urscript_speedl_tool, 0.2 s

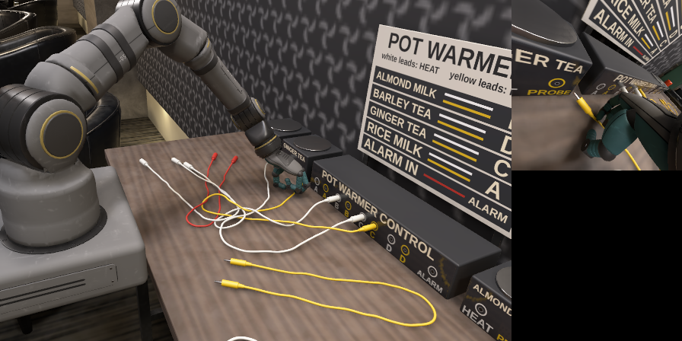R 106 481 857, 5 99 9, 89 0 -46, 11, tips 15 23 90, 14 56 91, 5 36 62. Base. Camera 1301, 2 45 90, 100 -5 0

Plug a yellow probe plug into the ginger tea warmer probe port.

speedl(in_tool([-0.033, -0.025, 0.001, 0.00, 0.00, 0.00]), a=5)
rq_move(218)
set_thumb([0.000, 0.000, 0.000])
set_index([0.000, 0.000, 0.000])
set_middle([0.000, 0.000, 0.000])
set_base([0.000, 0.000, 0.00])
